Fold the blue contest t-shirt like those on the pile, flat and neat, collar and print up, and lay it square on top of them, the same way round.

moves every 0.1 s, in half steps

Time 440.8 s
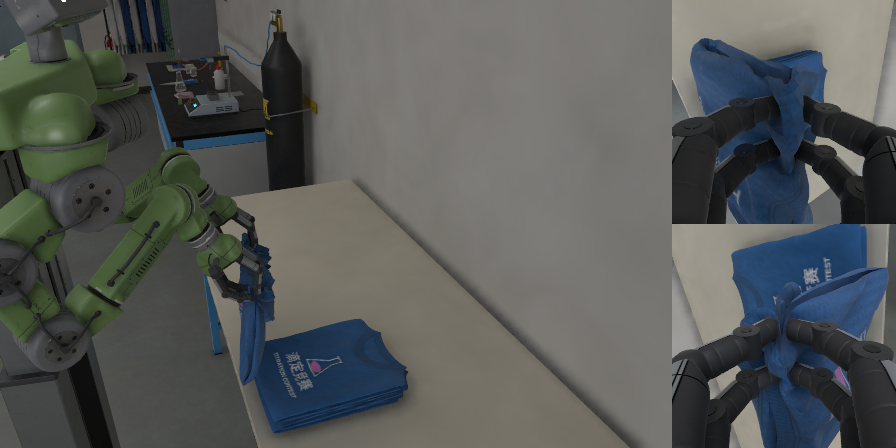C527 R455664490552585512417553482001t519491644i518507644m482508644r482492644e377649435 L444664537552585512583447518005t518513645i518493642m482491643r482512645e351649561

B507450531
B506454529
B506459526
B505464523
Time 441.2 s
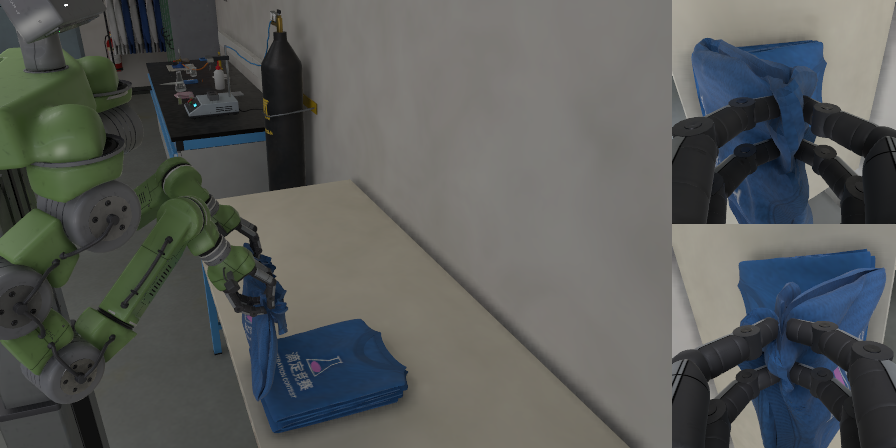C527 R463664479550585517419553475001t519491644i518507644m482508644r482492644e390649417 L448664525551584517581447525005t518513645i518493642m482491643r482512645e352649540

B504469520
B503474516
B503479512
B502485509
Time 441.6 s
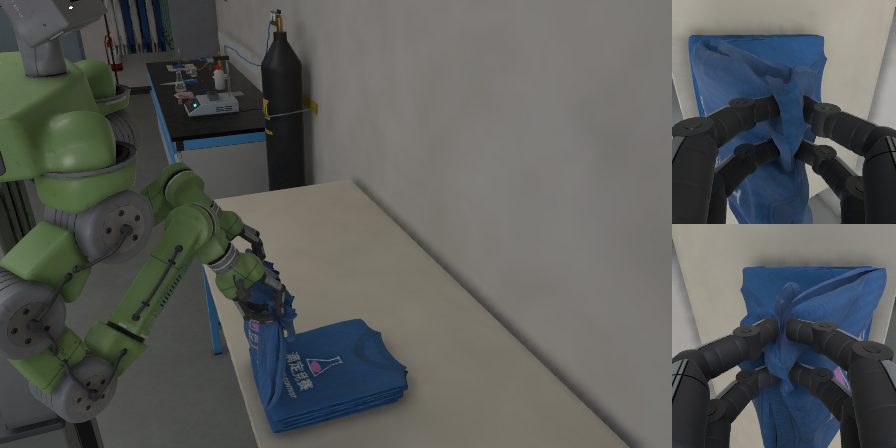C527 R467664473550585519420553471001t519491644i518507644m482508644r482492644e398649407 L450664519550585519579447529005t518513645i518493642m482491643r482512645e354649528

B501491506
hold
hold
hold
